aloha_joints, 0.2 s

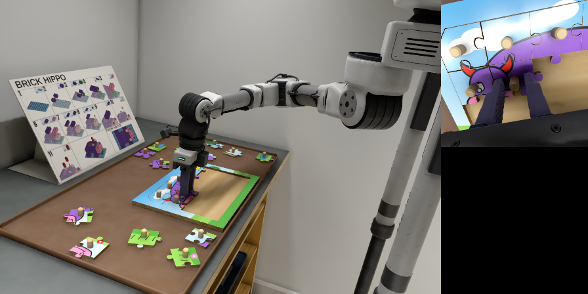R joints 54 82 -97 124 -102 88 68, 635 64 35, 3 0 -100, 6 -100 0, 27. Torso joints 606. Base. Camera 273 839 482, 32 -88 -35, -92 -37 10
[0.938, 1.431, -1.692, 2.168, -1.782, 1.536, 1.178, 0.24, 0.606, 0.000, 0.000, 0.000]

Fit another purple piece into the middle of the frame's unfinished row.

[0.937, 1.446, -1.666, 2.175, -1.756, 1.550, 1.181, 0.24, 0.607, 0.000, 0.000, 0.000]
